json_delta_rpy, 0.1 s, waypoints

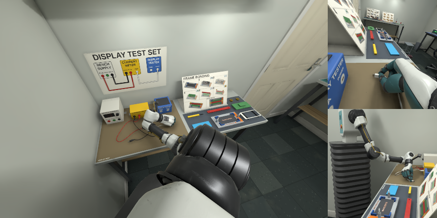R 299 -549 9, 5 -48 -88, -92 -37 15, 0, tips 25 60 114, 24 72 129, 6 44 74, -10 40 66, -21 39 60. Base. Head -55 46. Camera 36 -70 706, 40 -57 -72, -82 -57 0

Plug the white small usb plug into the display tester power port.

{"arm": {"position": {"x": -0.7, "y": -0.5, "z": -2.2}, "rotation": {"roll": 0.2, "pitch": -0.1, "yaw": 0.0}, "thumb": {"thumb_x": 3.0, "thumb_y": 6.0, "thumb_z": -4.0}, "index": {"index_x": -1.1, "index_y": -9.7, "index_z": -1.0}, "ring": {"ring_x": 0.0, "ring_y": 0.2, "ring_z": 0.0}, "little": {"little_x": 0.3, "little_y": 0.0, "little_z": 0.0}}, "base": {"forward": 0.1, "left": -0.1, "turn_left": 0.0}, "head": {"pan": 0.5, "tilt": -0.1}}
